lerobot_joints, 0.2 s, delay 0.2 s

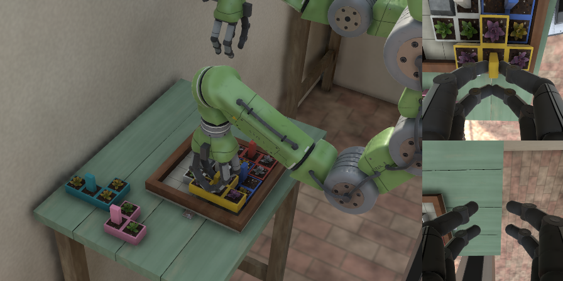R joints 10 -11 82 38 126 140 -142, 513 -273 180, 0 0 -100, -20 -98 0, 36, tips 19 -26 147, 18 26 146, -18 26 147, -18 -26 146. L joints -9 -13 33 97 112 159 109, 420 137 100, 0 -2 -100, -98 21 0, 6, tips 18 12 146, 18 -10 146, -18 -5 145, -18 5 145. Torso joints 819. Base. Camera 162 1021 1005, 22 -73 -65, -95 -31 3
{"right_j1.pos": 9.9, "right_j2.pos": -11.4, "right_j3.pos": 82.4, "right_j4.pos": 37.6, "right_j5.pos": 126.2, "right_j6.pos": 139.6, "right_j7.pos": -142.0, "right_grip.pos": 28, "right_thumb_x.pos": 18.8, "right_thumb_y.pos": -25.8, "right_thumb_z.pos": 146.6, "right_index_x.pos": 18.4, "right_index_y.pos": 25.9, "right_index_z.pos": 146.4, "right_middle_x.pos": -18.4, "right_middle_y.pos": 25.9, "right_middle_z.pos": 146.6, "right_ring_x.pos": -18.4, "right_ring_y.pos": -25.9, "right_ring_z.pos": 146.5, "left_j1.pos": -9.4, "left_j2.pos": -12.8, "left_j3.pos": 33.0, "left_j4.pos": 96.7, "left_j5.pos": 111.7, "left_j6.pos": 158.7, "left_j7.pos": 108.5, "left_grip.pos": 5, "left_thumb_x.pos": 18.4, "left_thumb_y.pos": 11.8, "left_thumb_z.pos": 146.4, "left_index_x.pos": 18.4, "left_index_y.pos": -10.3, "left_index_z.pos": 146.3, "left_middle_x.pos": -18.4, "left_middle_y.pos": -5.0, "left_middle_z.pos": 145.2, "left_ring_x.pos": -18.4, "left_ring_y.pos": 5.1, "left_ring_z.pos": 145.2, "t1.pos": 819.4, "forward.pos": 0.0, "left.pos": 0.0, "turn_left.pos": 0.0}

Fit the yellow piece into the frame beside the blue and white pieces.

{"right_j1.pos": 9.9, "right_j2.pos": -11.5, "right_j3.pos": 82.3, "right_j4.pos": 37.7, "right_j5.pos": 126.3, "right_j6.pos": 139.5, "right_j7.pos": -142.0, "right_grip.pos": 28, "right_thumb_x.pos": 18.8, "right_thumb_y.pos": -26.5, "right_thumb_z.pos": 146.6, "right_index_x.pos": 18.4, "right_index_y.pos": 26.1, "right_index_z.pos": 146.4, "right_middle_x.pos": -18.4, "right_middle_y.pos": 26.1, "right_middle_z.pos": 146.6, "right_ring_x.pos": -18.4, "right_ring_y.pos": -25.5, "right_ring_z.pos": 146.3, "left_j1.pos": -9.6, "left_j2.pos": -12.1, "left_j3.pos": 30.7, "left_j4.pos": 96.6, "left_j5.pos": 115.5, "left_j6.pos": 154.3, "left_j7.pos": 112.5, "left_grip.pos": 0, "left_thumb_x.pos": 18.4, "left_thumb_y.pos": -5.3, "left_thumb_z.pos": 138.1, "left_index_x.pos": 18.4, "left_index_y.pos": 14.4, "left_index_z.pos": 132.8, "left_middle_x.pos": -18.4, "left_middle_y.pos": 15.5, "left_middle_z.pos": 132.8, "left_ring_x.pos": -18.4, "left_ring_y.pos": -15.5, "left_ring_z.pos": 132.8, "t1.pos": 820.1, "forward.pos": 0.0, "left.pos": 0.0, "turn_left.pos": 0.0}
